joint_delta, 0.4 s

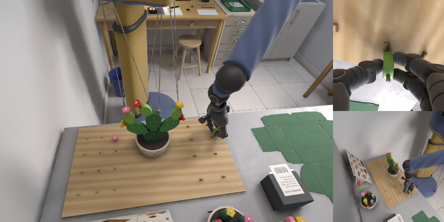R joints 86 7 131 106 64 -22 30, 525 -572 50, 20 14 -97, -59 81 0, 10, tips 0 -18 176, 15 15 178, -15 15 178. Torso joints 901. Base. Camera 411 -1126 740, -15 65 -75, 96 28 4

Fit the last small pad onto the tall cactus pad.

R553473436565513566500490t500521491i500484493m500485494 B500500500
